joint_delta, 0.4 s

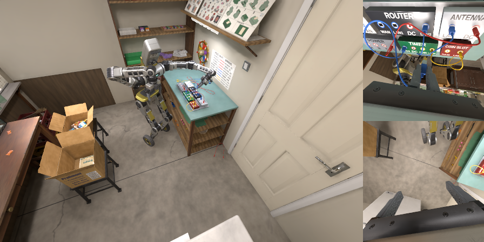R joints -16 135 39 98 -45 96 -147, 371 -282 1192, 0 0 -100, 0 100 0, 110. L joints 83 53 -78 63 -61 115 64, 434 326 983, -46 -46 -76, 71 -71 0, 14. Torso joints 395. Base. Camera 1066 -902 1882, -39 56 -73, 81 59 2

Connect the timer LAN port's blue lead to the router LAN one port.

L500500500499500501499486 B500500607
